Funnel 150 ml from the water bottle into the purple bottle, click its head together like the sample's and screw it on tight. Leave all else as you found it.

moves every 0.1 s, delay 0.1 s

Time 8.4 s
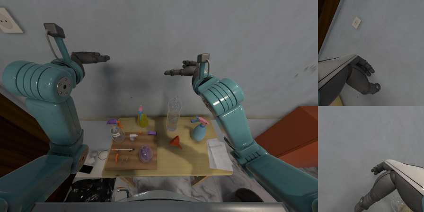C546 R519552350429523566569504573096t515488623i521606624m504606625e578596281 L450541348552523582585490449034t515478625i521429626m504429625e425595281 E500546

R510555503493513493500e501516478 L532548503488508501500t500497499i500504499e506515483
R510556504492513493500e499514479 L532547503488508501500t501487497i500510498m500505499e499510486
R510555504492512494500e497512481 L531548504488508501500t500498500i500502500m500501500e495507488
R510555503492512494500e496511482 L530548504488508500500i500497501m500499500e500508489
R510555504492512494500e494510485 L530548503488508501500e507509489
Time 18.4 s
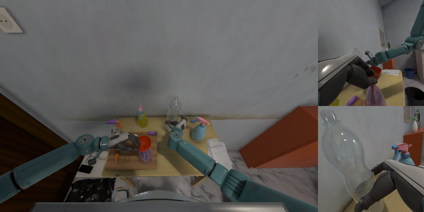C546 R528649363468553579593500538096t515488623i521606624m504606625e566609263 L474631304571568480438545436000t515461624i520448625m504447625e384587247 E500546

R496507511
Lt501487495i500508497
hold
hold
hold
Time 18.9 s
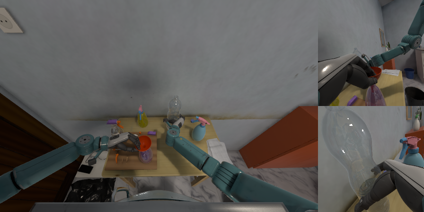C546 R526652368468553579593500538096t515488623i521606624m504606625e561607267 L474631304571568480438546436000t515461624i521448625m504447625e383587247 E500546

Rt500502501m500497500
Rt500505501m500495500
Rt500504501m500495500
Rt500506501m500495500
Rt500506500m500495500
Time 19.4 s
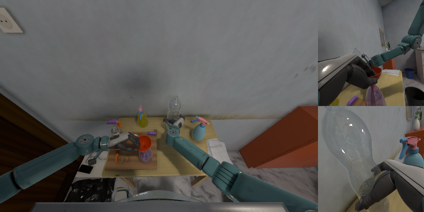C546 R526652368468553579593500538096t515492624i521607624m504602625e561607267 L474631304571568480438546436000t515461624i521448625m504447625e383587247 E500546

Rm500495500
Rt500504500m500495500
Rt500501500i500498501m500499500
Rt500509501i500493502m500498500
Rt500517501i500488503m500495500
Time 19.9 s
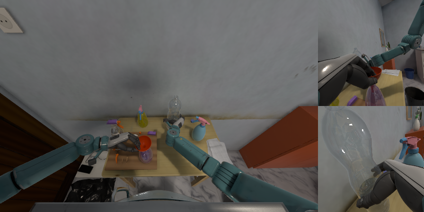C546 R526652368468553579593500538090t515497624i521606624m504597625e561607267 L474631304571568480438546436000t515461624i521448625m504447625e383587247 E500546

R500498501t501522501i499487503m500492500
R500484501i500491502m500491500
R499471499501500499500t501522500i500490503m500488500e511500499
R497469494504497495500 L500500500
R495477488507495490500t504520500
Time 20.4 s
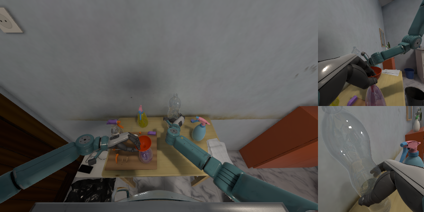C546 R526647367468553579593499538080t513503625i521598626m503596625e563607266 L474631304571568480438545436000t515461624i521448625m504447625e384587247 E500546

R493486485509494487500
R492490485510493486500
R493494484510493486500
R493494484509493487500t504521499i500494501
R492494484509493487500
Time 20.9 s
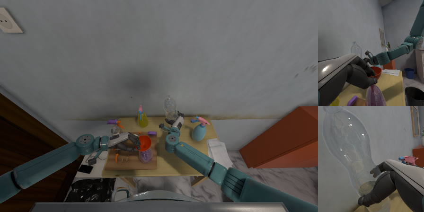C546 R522640360470548583585474546078t514502625i521597627m503593625e568609262 L474631304571568480438546436000t515461624i521448625m504447625e384587247 E500546

R493494485509493486500
R493494485510493486500
R493494485510493486500
R493494484509493486500t500521500
R493494485509493486500
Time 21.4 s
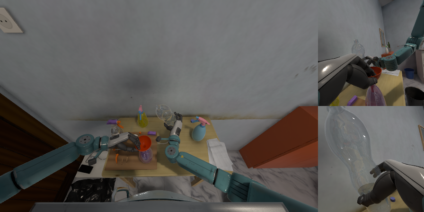C546 R519637353470541586569447549077t517503625i520596627m503593625e571610260 L474631304571568480438546436000t515461624i521448625m504447625e384587247 E500546

R493494485510493486500
R494494486510493486500
R496494488510494486500
R498493492511495486500t498521500i501496501m501494500
R501493498512497487500e504496509
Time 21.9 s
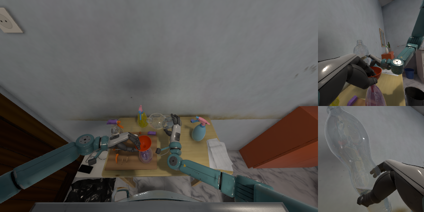C546 R515634345469534589548425545077t517502625i520596627m503592625e576609259 L474631304571568480438546436000t515461624i521448625m504447625e384587247 E500546

R505492503513499487500
R507492506513499487500
R508492507513500487500 Lt502487496
R507491507512500488500
R505488506511500489500
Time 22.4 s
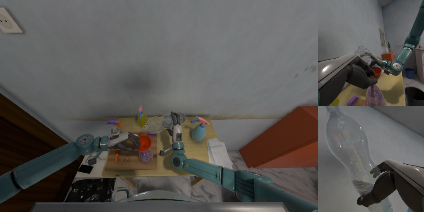C546 R518630347472520594527408528078t516502625i520597627m503592626e577607263 L474631304571568480438545436000t515461624i521448625m504447625e384587247 E500546

R503488503510500490500t497522499
R503488502509500491500
hold
hold
R500499500
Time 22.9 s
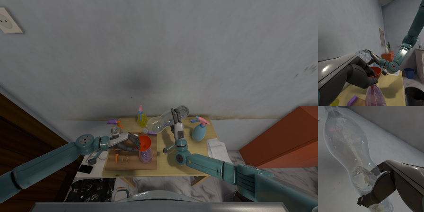C546 R520625349474510596513402513078t515502624i520597627m504592626e579605266 L474631304571568480438545436000t516461624i521448625m504447625e384587247 E500546

hold
hold
R500509502502496498500
R501517504504491498500i501496501m501494500
R501512503504493497500
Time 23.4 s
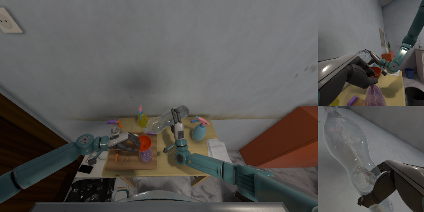C546 R520626349472509596512402513078t515502624i521597627m504592626e578605267 L474631304571568480438546436000t516461624i521448625m504447625e384587247 E500546

R501501501504497497500
R500494500503500496500
R500493500503500496500
R501494501503500497500
R501494500503500497500
